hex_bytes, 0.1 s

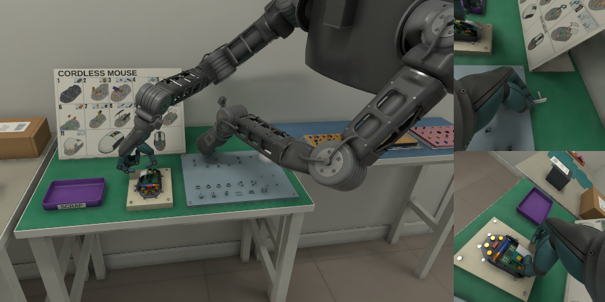R -227 546 806, 26 97 4, -94 26 -21, 18, tips 17 24 106, 17 70 108, 6 44 74, -10 40 66. L -24 559 995, 19 67 72, 87 -46 19, 0, tips 14 -39 124, 16 -53 126, 7 -43 70, -10 -41 62. Base. Camera 587, 2 50 87, 100 -5 0

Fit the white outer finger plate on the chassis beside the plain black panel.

80D7E07257A58D6908CF480080080080080080080080080080080080087C7CF70B91F87E7C1FFF800800800800800800800800800800800800800800800
